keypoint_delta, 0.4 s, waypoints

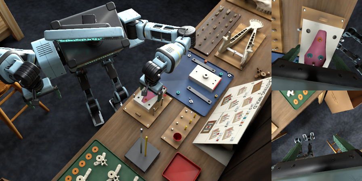R -411 922 510, 0 100 0, -89 0 -45, 110. L 63 1092 642, 0 100 0, -78 0 63, 102. Base. Camera 1201, -1 85 52, 100 1 0

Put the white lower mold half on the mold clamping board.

R500500500 L492542489508500495493500507 B500500500
